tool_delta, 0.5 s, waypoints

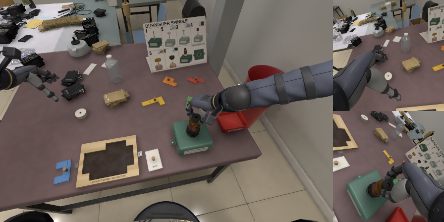R 118 512 347, 0 100 0, -67 1 74, 28, tips 16 26 124, 23 69 125, 6 70 125, -10 41 58, -21 39 52. L -408 403 407, 39 91 17, 41 0 -91, 96, tips 15 12 123, 21 -106 124, 4 -106 125, -13 -107 122, -28 -104 102. Base. Head 2 53. Camera 712, 0 80 60, 100 0 0

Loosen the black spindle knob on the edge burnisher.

R498501500500500470485t497515496i499493498m500493498r499501499l500501499 L499499500 B500500500 E500499
